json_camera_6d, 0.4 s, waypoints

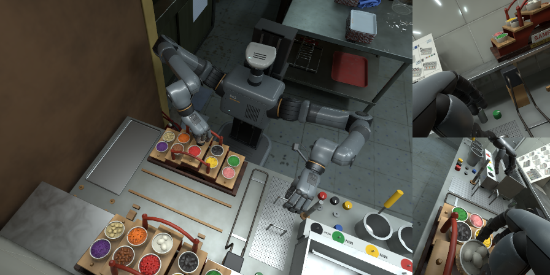R -25 -4 1065, -3 54 84, 71 61 -36, 33, tips 17 11 123, 26 77 125, 6 44 66, -13 41 59. L 294 227 923, -40 72 56, 24 -51 82, 36, tips 17 -20 124, 26 -73 125, 6 -73 125, -15 -73 121. Base. Camera 1869, 3 -55 -84
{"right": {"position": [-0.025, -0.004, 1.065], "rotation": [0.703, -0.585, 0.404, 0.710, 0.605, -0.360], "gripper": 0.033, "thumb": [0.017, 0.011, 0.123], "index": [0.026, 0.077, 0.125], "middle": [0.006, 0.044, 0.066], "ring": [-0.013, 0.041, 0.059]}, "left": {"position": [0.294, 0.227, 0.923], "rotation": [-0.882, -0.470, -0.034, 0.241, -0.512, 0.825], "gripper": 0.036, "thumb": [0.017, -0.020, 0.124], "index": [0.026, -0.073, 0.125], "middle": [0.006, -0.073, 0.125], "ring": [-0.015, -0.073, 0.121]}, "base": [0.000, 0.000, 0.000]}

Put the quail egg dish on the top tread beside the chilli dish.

{"right": {"position": [-0.025, -0.002, 1.070], "rotation": [0.703, -0.584, 0.407, 0.711, 0.602, -0.364], "gripper": 0.018, "thumb": [0.018, 0.018, 0.123], "index": [0.025, 0.070, 0.124], "middle": [0.006, 0.044, 0.066], "ring": [-0.013, 0.040, 0.059]}, "left": {"position": [0.294, 0.226, 0.923], "rotation": [-0.882, -0.469, -0.034, 0.241, -0.511, 0.825], "gripper": 0.037, "thumb": [0.017, -0.020, 0.124], "index": [0.026, -0.074, 0.125], "middle": [0.006, -0.073, 0.125], "ring": [-0.015, -0.073, 0.121]}, "base": [0.000, 0.000, 0.000]}
